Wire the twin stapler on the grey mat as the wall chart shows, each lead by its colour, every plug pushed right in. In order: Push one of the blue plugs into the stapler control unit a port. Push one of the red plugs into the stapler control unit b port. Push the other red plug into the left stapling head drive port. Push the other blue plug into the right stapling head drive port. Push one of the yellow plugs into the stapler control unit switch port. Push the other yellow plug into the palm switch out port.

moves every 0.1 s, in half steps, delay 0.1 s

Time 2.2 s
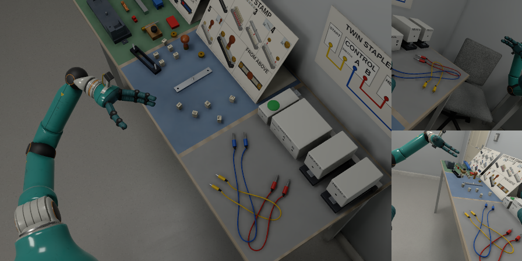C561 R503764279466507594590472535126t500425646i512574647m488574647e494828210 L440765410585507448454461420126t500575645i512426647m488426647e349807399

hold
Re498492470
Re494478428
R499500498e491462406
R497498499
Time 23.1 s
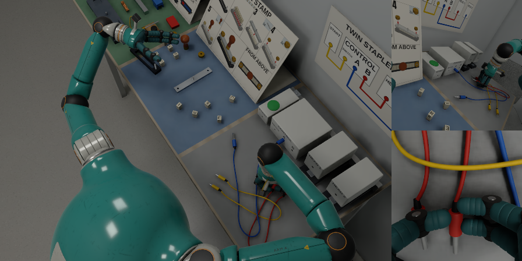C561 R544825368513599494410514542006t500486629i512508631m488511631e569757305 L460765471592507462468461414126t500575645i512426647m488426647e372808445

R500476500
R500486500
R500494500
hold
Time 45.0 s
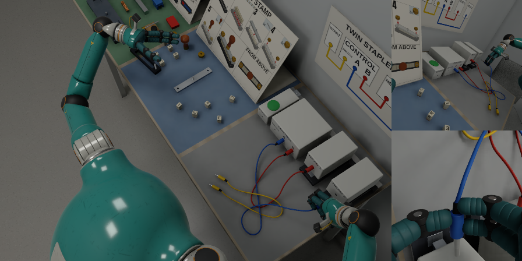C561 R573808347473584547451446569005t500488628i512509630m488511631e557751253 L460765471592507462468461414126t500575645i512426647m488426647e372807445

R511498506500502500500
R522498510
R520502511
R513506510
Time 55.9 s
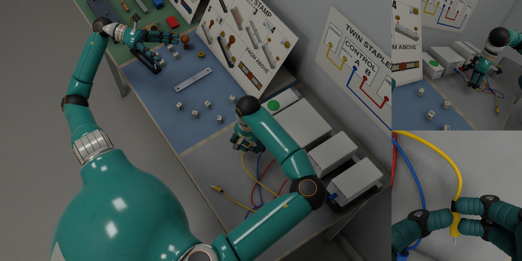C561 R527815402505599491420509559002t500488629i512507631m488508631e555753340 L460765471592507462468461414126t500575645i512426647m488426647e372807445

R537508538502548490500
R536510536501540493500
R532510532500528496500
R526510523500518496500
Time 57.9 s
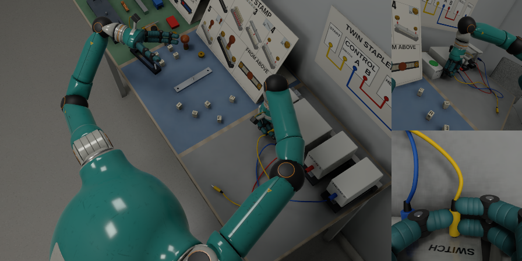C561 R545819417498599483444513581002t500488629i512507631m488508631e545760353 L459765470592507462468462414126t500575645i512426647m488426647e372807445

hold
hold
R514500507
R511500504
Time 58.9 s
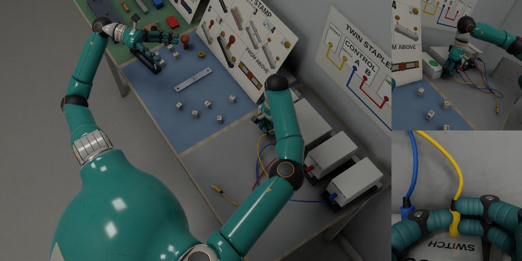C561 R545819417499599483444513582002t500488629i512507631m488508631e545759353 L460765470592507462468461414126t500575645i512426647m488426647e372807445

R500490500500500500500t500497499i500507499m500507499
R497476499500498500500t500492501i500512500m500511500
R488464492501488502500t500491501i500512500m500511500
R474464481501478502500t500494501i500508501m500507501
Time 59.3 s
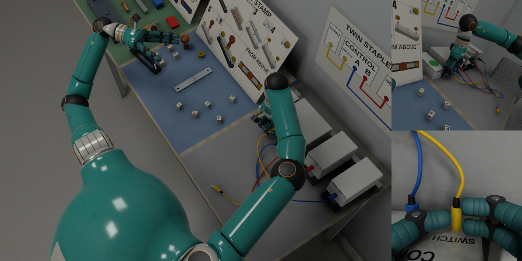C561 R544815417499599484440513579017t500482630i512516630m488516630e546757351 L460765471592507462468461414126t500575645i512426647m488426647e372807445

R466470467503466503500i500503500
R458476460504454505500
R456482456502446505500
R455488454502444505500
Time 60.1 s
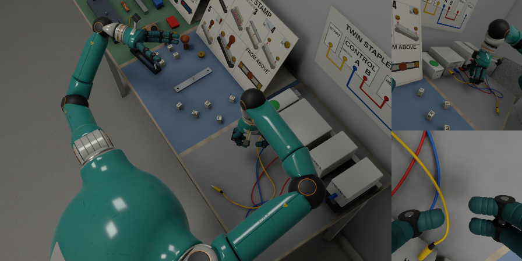C561 R526809399504599490401506515022t500480630i512519631m488519631e556752337 L460765471592507462468461414126t500575645i512426647m488426647e372807445

R461500456502444505500
R459500457502444505500
R459500457502442505500e512494482
R458500455502442505500e511496480
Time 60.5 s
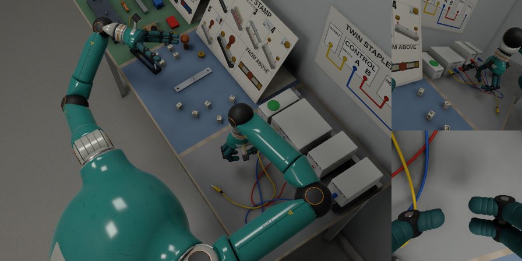C561 R517809389504600495404502471022t500480630i512519631m488519631e559752333 L460765471592507462468461414126t500575645i512426647m488426647e372807445

R458500455502444505500
R460502454502444505500
R461504456502450505500
R459510457502456504500
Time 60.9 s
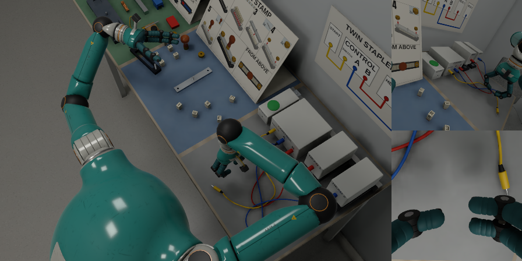C561 R507810379502600499424501435022t500480630i512519631m488519631e561753329 L460765471592507462468461414126t500575645i512426647m488426647e372807445

R462514460502466504500
R466516463502474504500
R470518467501482502500
R476516476501488502500
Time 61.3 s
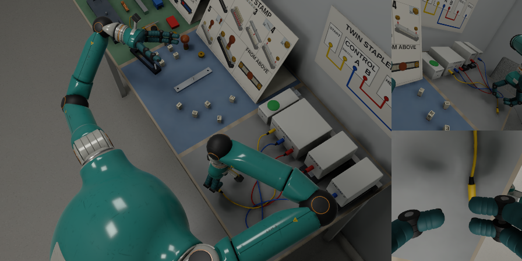C561 R500813371501600500440501420022t500480630i512519631m488519631e561756329 L460765471592507462468461414126t500575645i512426647m488426647e372807445

R485508487
R496502495498498501500
hold
hold
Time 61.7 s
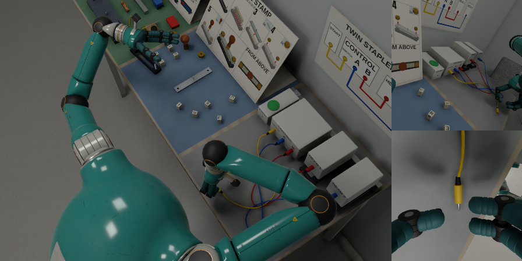C561 R498814369500600500442500418022t500480630i512519631m488519631e561756330 L460765471592507462468461414126t500575645i512426647m488426647e372807445

R503524497500502500500
R507546492
R509556491500502500500
R506554493500504500500
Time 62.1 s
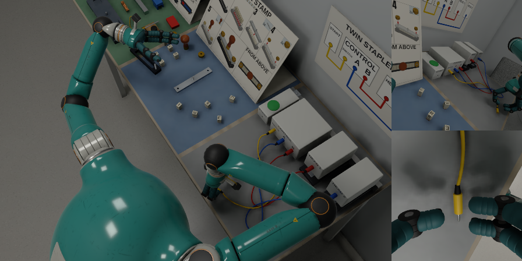C561 R499822368500600500441500419022t500480630i512519631m488519631e562762329 L460765471592507462468461414126t500575645i512426647m488426647e372807445

R503540497e501520497
R502526499
R500512500
Rm500500501
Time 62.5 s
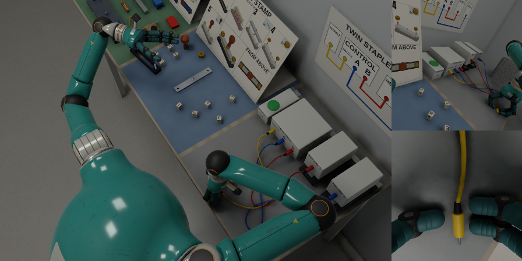C561 R500828368500600500440500420022t500480629i512519630m488519630e563765328 L460765470592507462468461414126t500575645i512426647m488426647e372807445

Ri500500501m500500501
hold
R500508500t500504501i500497501m500497501
Rt500505501i500496501m500496501
R500508500500500500500
Rt500503501i500496501m500496501
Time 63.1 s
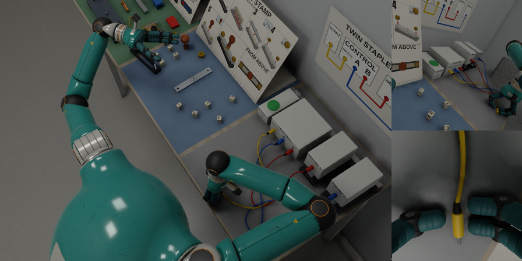C561 R499828368500600500440500420016t500483629i512516630m488516630e563765328 L460765470592507462468461414126t500575645i512426647m488426647e372807445

Rt500502501i500496501m500496501
Rt500502501i500496501m500496501
Rt500503501i500496501m500496501
Ri500496501m500496501
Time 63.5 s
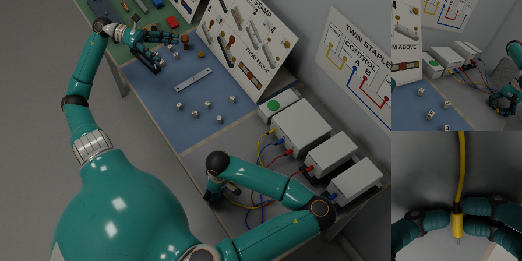C561 R499828368500600500440500420009t500486629i512512630m488512630e563765328 L460765471592507462468461414126t500575645i512426647m488426647e372807445

Rt500503501i500496501m500496501
Rt500499500i500500501m500500501
Rt500501499i500499499m500499499
Rt500504498i500497499m500497499
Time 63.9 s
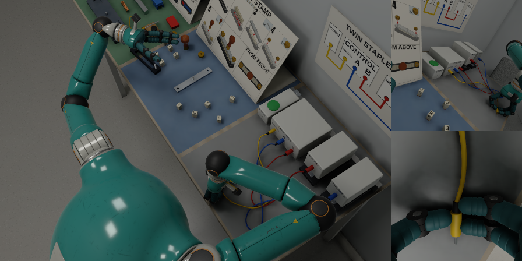C561 R499828368500600500440500420006t500487629i512510630m488510630e563765328 L460765470592507462468461414126t500575645i512426647m488426647e372807445

Rt500505498i500496499m500496499
R500502500i500496499m500496499
R501498502
R501488502
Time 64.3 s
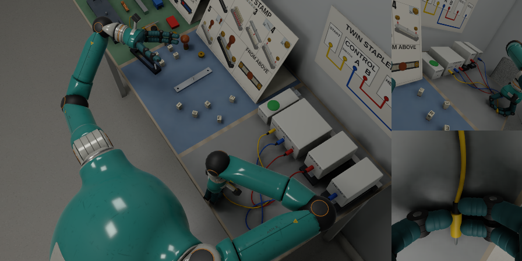C561 R499828367500600500440500420005t500487629i512509630m488510630e563765328 L460765471592507462468461414126t500575645i512426647m488426647e372807445

R500478500
R500476500
R500478500
R500484500
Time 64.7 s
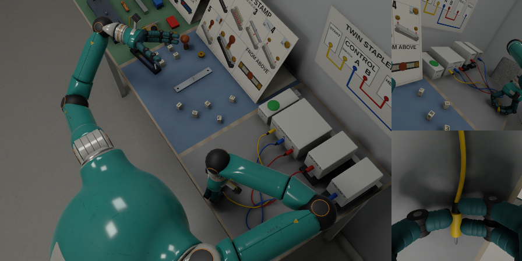C561 R499824368500600500440500420005t500487629i512509630m488510630e563762328 L460765471592507462468461414126t500575645i512426647m488426647e372807445

hold
hold
hold
R508496514500514500500t500509495i500493496m500492496
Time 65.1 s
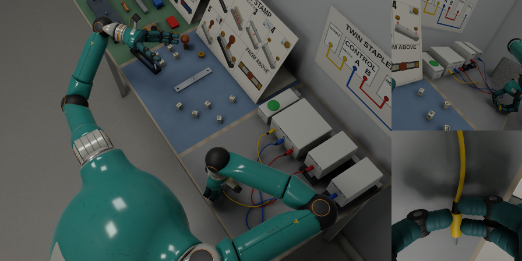C561 R499822368500600500440500420005t500487629i512509630m488510630e563761328 L460765471592507462468461414126t500575645i512426647m488426647e372807445

R516488530501532502500t500515491i500488493m500487493
R519486542500544504500t500517488i500486491m500485491
R522486549500552504500
R523490551502558504500t500517488i500486491
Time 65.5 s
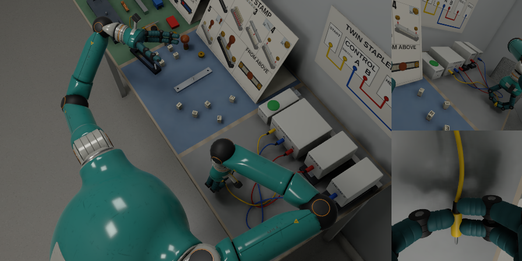C561 R503819376498600500418498442003t500489628i512508630m488509630e562760328 L460765471592507462468461414126t500575645i512426647m488426647e372807445

R521492552502560505500e496492506
R521494552502562505500m500485491
R524494553502562504500
R525496555502562504500
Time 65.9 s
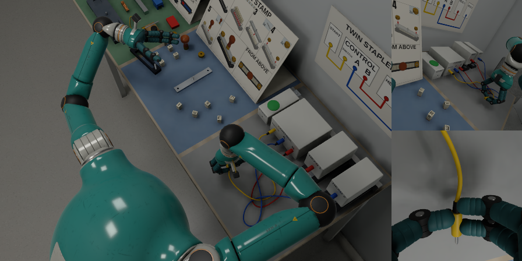C561 R508818388495600503401495486002t500489628i512508630m488509630e561759330 L460765471592507462468461414126t500575645i512426647m488426647e372807445

R525498557502560504500
R527500560501560506500
R529502566501562506500
R531504569502562504500
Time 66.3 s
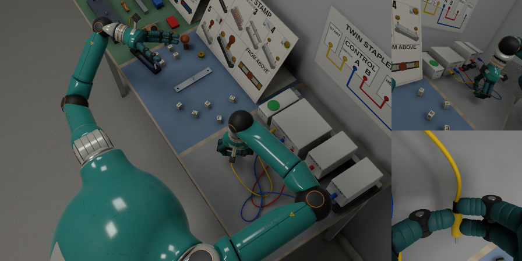C561 R514818401493600506406491532002t500489628i512508630m488509630e559760335 L460765471592507462468461414126t500575645i512426647m488426647e372807445

R533504573502560504500
R532506571502556504500
R533508569502552504500
R532510562502544504500
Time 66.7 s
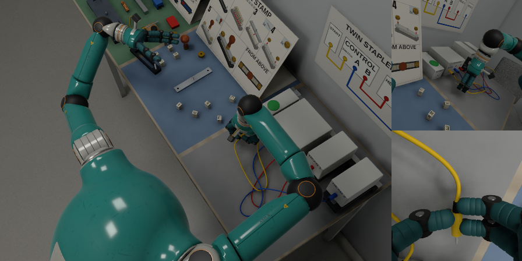C561 R522819417493599509428488569002t500489628i512508630m488509630e554762342 L460765471592507462468461414126t500575645i512426647m488426647e372807445

R528510553503534501500
R523510542502524499500
R518508531502514499500
R512506517
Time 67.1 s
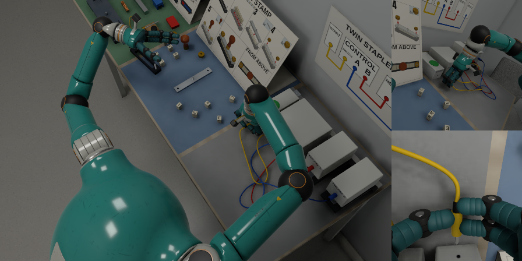C561 R527821427494599511443487581002t500489628i512508630m488509630e550763348 L460765471592507462468461414126t500575645i512426647m488426647e372807445

hold
R500500500500500500500
hold
hold
R512500508499500503500
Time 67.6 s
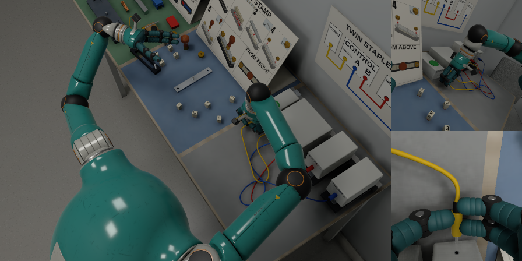C561 R528821427494599512443487581002t500489628i512508630m488509630e550764348 L460765471592507462468461414126t500575645i512426647m488426647e372807445

R524502515498500505500
R522506514
R516508511
R510510508
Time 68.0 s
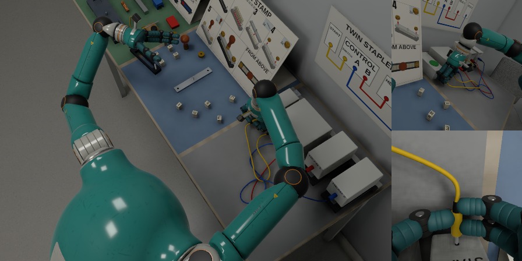C561 R532822430492599511444487582002t500489628i512508630m488509630e548765350 L460765471592507462468461414126t500575645i512426647m488426647e372807445

R510510508
R513504510
R515500509
R517498510
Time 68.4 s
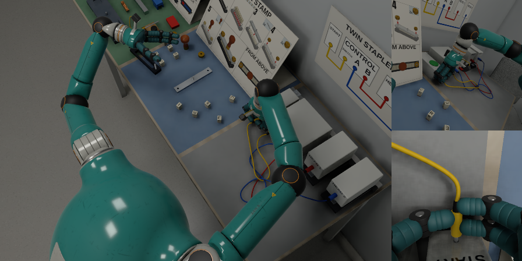C561 R534823432492599511444487581002t500489628i512508630m488509630e547766351 L460765470592507462468461414126t500575645i512426647m488426647e372807445

R518500512
R523500512
R525500513
R520500511
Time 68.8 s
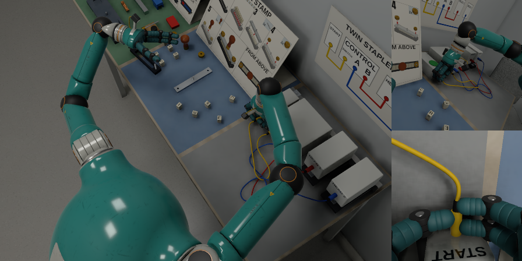C561 R536823433491599510443487581002t500489629i512508630m488509630e545766353 L459765470592507462468462414126t500575645i512426647m488426647e372807445

hold
R514502507
R511502506
hold
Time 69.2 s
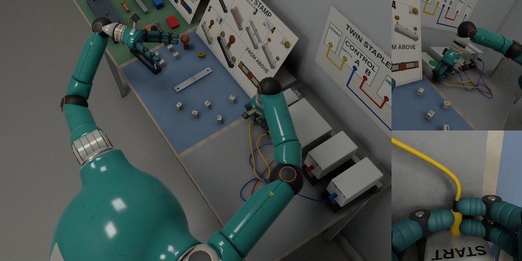C561 R536823433492599511443487581002t500489629i512508630m488509630e546766352 L460765470592507462468462414126t500575645i512426647m488426647e372807445

R511502506
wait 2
R508502503t500515490i500488493m500487493
R504500500t500505496i500497497m500496497
R502490499t500494500i500508500m500507500
R498476496t500489502i500512501m500511500
